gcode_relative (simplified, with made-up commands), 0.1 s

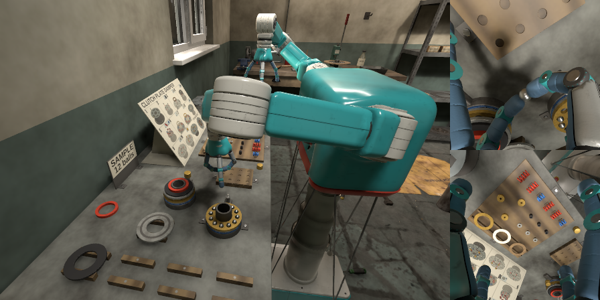R 280 -292 1152, 0 0 -100, 0 100 0, 126, tips 0 -72 123, 71 0 123, 0 71 123, -71 0 123. L 404 127 932, -9 7 -99, -98 -18 7, 8, tips 0 11 110, 85 0 117, 0 -10 110, -83 0 118. Camera 318 713 1366, 11 -85 -51, -99 -13 1

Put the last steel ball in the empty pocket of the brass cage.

T2 G91 G1 X-1.8 Y17.5 Z-1.5 A0.8 B1.3 C-2.2 S0.0
